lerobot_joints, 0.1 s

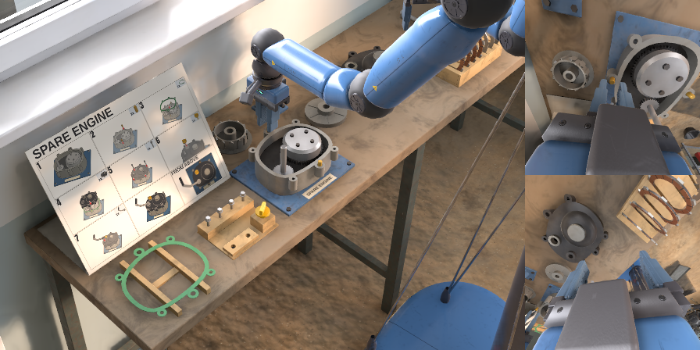R joints 21 6 103 0 -110 26, 442 -355 186, 0 0 -100, -74 -68 0, 94. L joints -10 25 62 0 -86 -85, 574 126 102, 1 0 -100, -100 9 -1, 22. Torso joints 830. Base. Camera -382 1313 1402, 46 -56 -70, -78 -63 0
{"right_j1.pos": 21.2, "right_j2.pos": 6.2, "right_j3.pos": 103.4, "right_j4.pos": 0.2, "right_j5.pos": -109.9, "right_j6.pos": 26.4, "right_grip.pos": 100, "left_j1.pos": -10.2, "left_j2.pos": 24.6, "left_j3.pos": 62.2, "left_j4.pos": 0.1, "left_j5.pos": -86.3, "left_j6.pos": -85.0, "left_grip.pos": 23, "t1.pos": 830.4, "forward.pos": 0.0, "left.pos": 0.0, "turn_left.pos": 0.0}

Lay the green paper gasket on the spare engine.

{"right_j1.pos": 21.1, "right_j2.pos": 6.2, "right_j3.pos": 103.6, "right_j4.pos": 0.1, "right_j5.pos": -109.9, "right_j6.pos": 26.5, "right_grip.pos": 100, "left_j1.pos": -5.8, "left_j2.pos": 20.7, "left_j3.pos": 69.5, "left_j4.pos": 0.2, "left_j5.pos": -89.9, "left_j6.pos": -89.4, "left_grip.pos": 42, "t1.pos": 830.3, "forward.pos": 0.2, "left.pos": 0.0, "turn_left.pos": 0.0}
